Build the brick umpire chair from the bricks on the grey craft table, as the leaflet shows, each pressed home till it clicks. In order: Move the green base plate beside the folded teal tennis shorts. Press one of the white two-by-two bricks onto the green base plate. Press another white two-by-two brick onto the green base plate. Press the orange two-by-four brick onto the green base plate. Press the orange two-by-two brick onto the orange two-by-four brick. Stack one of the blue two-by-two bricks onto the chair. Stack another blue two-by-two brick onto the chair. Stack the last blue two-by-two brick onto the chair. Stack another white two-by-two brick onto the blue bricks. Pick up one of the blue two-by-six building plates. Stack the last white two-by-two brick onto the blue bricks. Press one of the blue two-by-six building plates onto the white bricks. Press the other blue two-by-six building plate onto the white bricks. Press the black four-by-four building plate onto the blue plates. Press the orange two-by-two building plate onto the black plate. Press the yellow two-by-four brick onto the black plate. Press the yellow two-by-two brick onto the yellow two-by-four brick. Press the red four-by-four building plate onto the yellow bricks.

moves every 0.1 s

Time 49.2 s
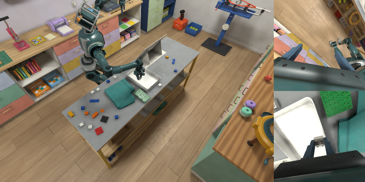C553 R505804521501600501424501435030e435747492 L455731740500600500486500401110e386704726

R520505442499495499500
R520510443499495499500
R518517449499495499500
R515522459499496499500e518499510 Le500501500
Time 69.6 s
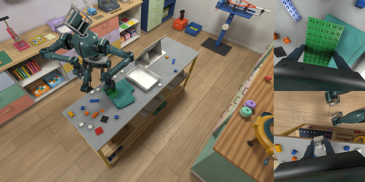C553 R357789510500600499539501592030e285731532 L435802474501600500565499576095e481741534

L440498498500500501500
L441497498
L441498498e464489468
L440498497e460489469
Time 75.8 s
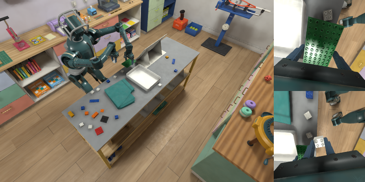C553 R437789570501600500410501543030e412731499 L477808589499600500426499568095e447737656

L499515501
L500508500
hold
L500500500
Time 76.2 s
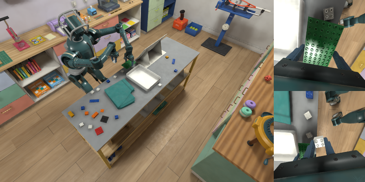C553 R437789570501600500410501543030e412731499 L477812589500600500426499568095e447739655

hold
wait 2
L504508502
L508516505
L506521504
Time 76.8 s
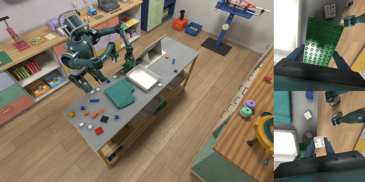C553 R437789570501600500410501543030e412731499 L478815590499600500426499568095e447741655

L502522501
L500520499e502508495
L500516500e501505497
L501511500e501504497
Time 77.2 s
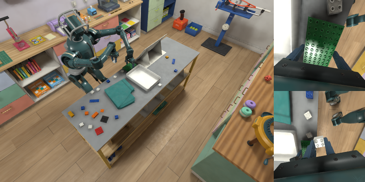C553 R437789570501600500410501543030e412731499 L479825590499600500426499568095e448745654

L500507500
hold
hold
L500500500
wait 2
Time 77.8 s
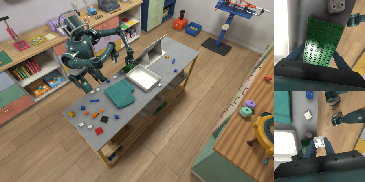C553 R437789570501600500410501543030e412731499 L479827590500600500426499568095e448745654

L500502500
L500504500
L500504500
L500504500
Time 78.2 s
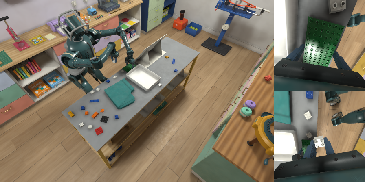C553 R437789570501600500410501543030e412731499 L479828590500600500426499568095e448746653

L500504500
L500504500
L500499500
hold
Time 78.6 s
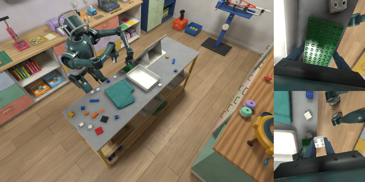C553 R437789570501600500410501543030e412731499 L479829590500600501426499568095e448747653

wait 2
L500500500
hold
L500500501500500500510
L500500501500500500507
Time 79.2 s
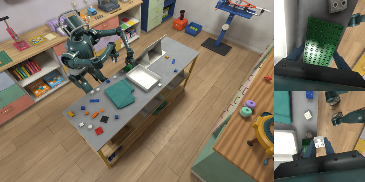C553 R437789570501600500410501543030e412731499 L479828591500600500426499568096e448747653

L500500500
hold
L500496500
L500489500
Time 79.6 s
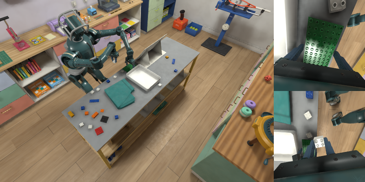C553 R437789570501600500410501543030e412731499 L479827591500600500426499568102e448746654

L500482500
L500476500
L499469501500502500500
L499461502500507500500e496482508
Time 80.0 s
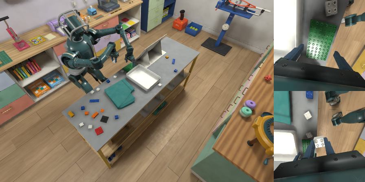C553 R437789570501600500410501543030e412731499 L479815591500600500428500570102e447742656

L495455508500514500500e493478514
L490452517500519500500e489478522
L482457527500521500500
L475468537500522500500
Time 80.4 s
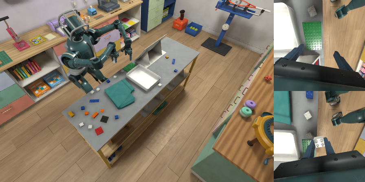C553 R437790570501600500410501543030e412731499 L474797598500600500448500585102e442733666

L471480544500522500460
L469490548500523500460
R505502502500501500500 L468499550501523501460
R513505506500504500500 L468506549501522501464
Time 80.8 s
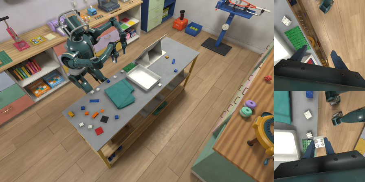C553 R438790571501600500411501545030e412732500 L459792621500600500484500599077e428736686

R521514510500506500500 L470514545500521501500
R526526513500508500500 L475522538500519500500
R530536514500509500500 L482526527500516500500
R531540514500510499500 L490526514500513501500
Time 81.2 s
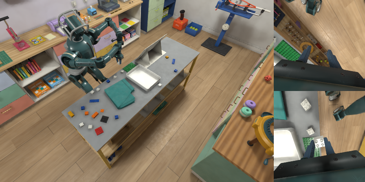C553 R450803577500600499417501556030e416738509 L448801635500600499512501599054e412744700

R530541513501510499500 L495520506501509501500
R527538512501509499500 L498509502
R522533510500508499500
R514526507500506499500 L500500500
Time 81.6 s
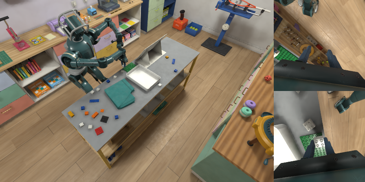C553 R460818582500600499425501566030e417749521 L448805636500600500517500599054e410745701

R508518504500504499500
R504507501
R501501500
R500500500
hold
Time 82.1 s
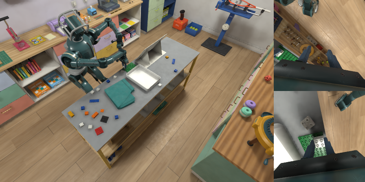C553 R462822582501600499427501568030e417752524 L448805636500600500517500599054e410745701

hold
R497503498
R494505495
R496504496499500500500
hold
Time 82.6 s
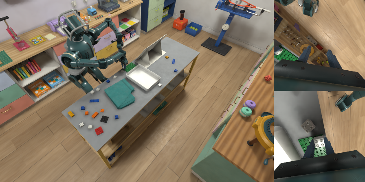C553 R461823581501600499427502568030e417752522 L448805636500600500517500599054e410745701

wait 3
R500500500
hold
hold
R500501500
hold
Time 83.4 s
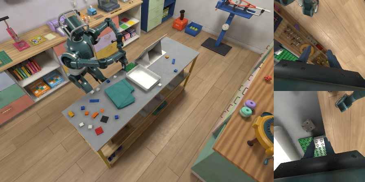C553 R460823581501600498427502568030e417752522 L448805636500600500517500599054e410745701

R499503500
R499504500
R500506500
R500508500500499500500
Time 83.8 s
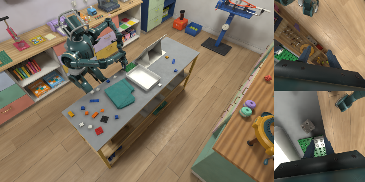C553 R460824581501600499427502568030e417753522 L448805636500600500517500599054e410745701

R500510500
R500510500
hold
hold
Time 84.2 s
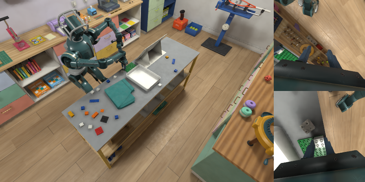C553 R460825581502600498426503568030e417753523 L447805636500600500517500599054e410745701

R500505500501500500500
R500501500501500500512
R500500500
hold
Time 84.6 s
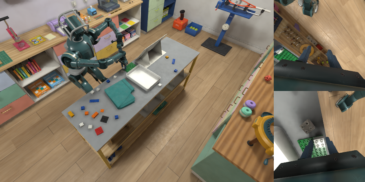C553 R460825581502600499426502568042e417753522 L448805636500600500517500599054e410745701

hold
R500499500
R500493500
R499485498501500500500 L500499498500499500500
R494476487 L498492489500493500500
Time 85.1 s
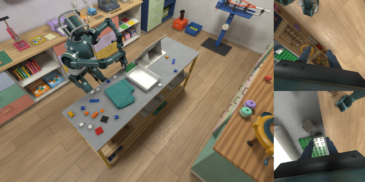C553 R460821581502600500426502568042e417751521 L448805636500600500516500599054e410745701

R487471474 L496485477500486500500e518489488
R481475461500500501500 L494489461500479500500e531481477
R477484453 L492498449500474500500e542481464
R474489447 L491505440500471500500
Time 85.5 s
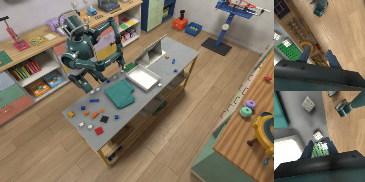C553 R453811565502600500426501568042e414743501 L446801619500600500486500599054e424739691

R474492447500500500512 L491509437500470500500
R474493447 L490510437500469500500
R474494447 L491510437499469500500e534494437
R474494447 L491511437499469500500e527495433
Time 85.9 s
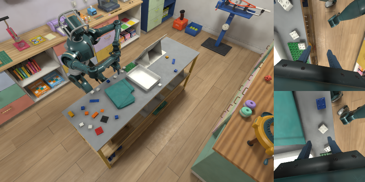C553 R442807542502600500426502568054e403740478 L442805591500600500443500582054e443735665

R474494447 L491511437500470500500
R474494447e457494461 L491511437499470500500
R474494447 L491512438499470500500
R474494447 L492513442499472500500
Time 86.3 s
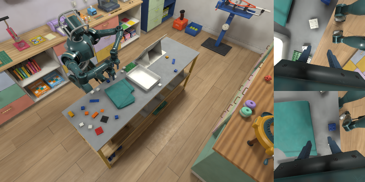C553 R431804518502600500426501568054e384738460 L439810563500600501413500549054e450736635

R475495448 L493514449499475500500
R477497452 L495516462499479500500e496508463
R479500457 L497516475499484500500e496509474
R485505467 L499510488
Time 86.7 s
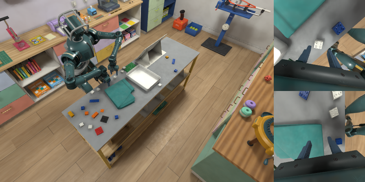C553 R421803497502600501426501568054e362740449 L436817546500600500402500519054e449740617

R490509478499500500500 L501503496500498500500
R495507490
R498503497
hold
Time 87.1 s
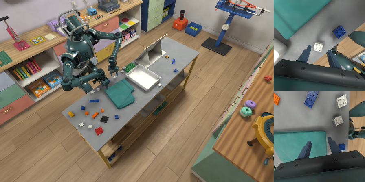C553 R418806491502600500426501567054e356742447 L436818545500600500401499517054e449741616

hold
L502506502
L504511503
L503510502
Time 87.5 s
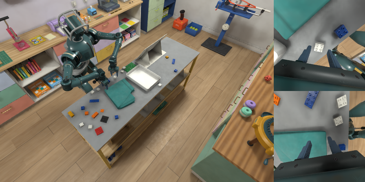C553 R418806490501600500426501568054e357742447 L437819545500600500401500517054e449743616

L501508501
L500511500
L500514500
L500511500
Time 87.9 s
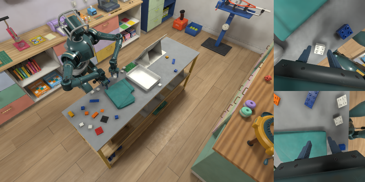C553 R418806490501600500426501568054e357742447 L437825546500600500401499517054e449746616

L500506500
hold
hold
L500500500500500500468
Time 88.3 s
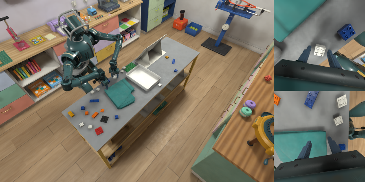C553 R418806490501600500426501568054e357742447 L437827546500600500401500517054e449747616

hold
hold
hold
hold
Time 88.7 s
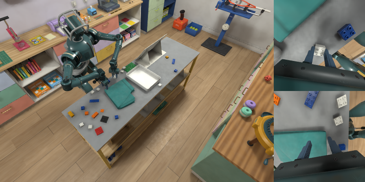C553 R418806491501600500426501568054e357742447 L437827546500600500401500517031e449747616

hold
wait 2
L500493500
L501486502500501500500
L509479512500506500500e503485517
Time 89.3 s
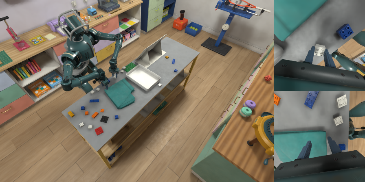C553 R418806490501600500426501568054e357742447 L437824546500600500402500518031e450745617

L519475524500511500500e504482528
L526480534500513500500e504486539
L531488541500514500500e502491545
Re500498500 L533494543500514500500
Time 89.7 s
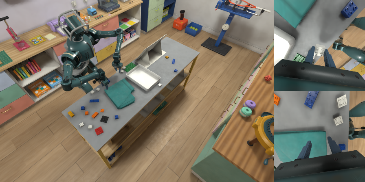C553 R418806491501600500426501568054e357742447 L448815560500600500407500536031e451739633

L533496544500514500500
L533497543500514500500
R500500500 L533500542501514500500
L531501539500513500500
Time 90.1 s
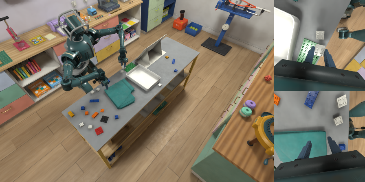C553 R418806491501600500426501568054e357741447 L462814580499600500417500555031e448739652

L526503534500512499500
L520507526500509499500
L514511518501507500500
L507508508
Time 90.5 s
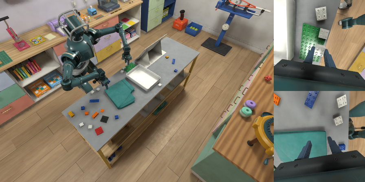C553 R418806491501600500426501568054e357741447 L471816592500600500425500566031e446742660

L502502502500501500500
hold
hold
hold
L501502502500500499500
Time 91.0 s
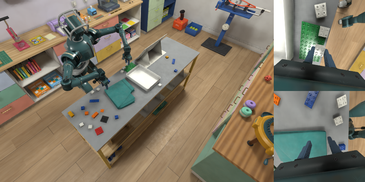C553 R418806490501600500426501568054e357741447 L472817593499600500426500568031e446742661

L502504505501500499500
L502507504
L501510501e501500497
L500512500e501500497
